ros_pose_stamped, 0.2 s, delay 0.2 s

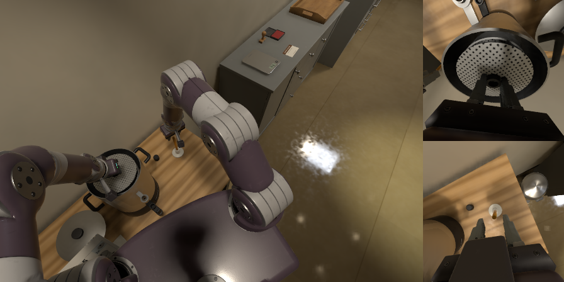R 535 -117 195, 30 4 -95, 14 -99 1, 41. L 421 149 295, 36 -5 -93, 11 99 -1, 31. Base. Camera 2 -32 982, 45 -25 -86, -48 -88 0
right_pose: {position: {x: 0.5346, y: -0.1170, z: 0.1950}, orientation: {x: -0.986, y: -0.068, z: -0.155, w: 0.008}}
right_gripper: {position: 0.0415}
left_pose: {position: {x: 0.4210, y: 0.1491, z: 0.2947}, orientation: {x: 0.055, y: 0.981, z: -0.016, w: 0.185}}
left_gripper: {position: 0.0307}
base: {forward: 0.0000, left: 0.0000, turn_left: 0.000}

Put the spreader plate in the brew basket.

right_pose: {position: {x: 0.5350, y: -0.1171, z: 0.1947}, orientation: {x: -0.986, y: -0.068, z: -0.154, w: 0.007}}
left_pose: {position: {x: 0.4207, y: 0.1485, z: 0.2792}, orientation: {x: 0.055, y: 0.981, z: -0.016, w: 0.185}}
left_gripper: {position: 0.0216}
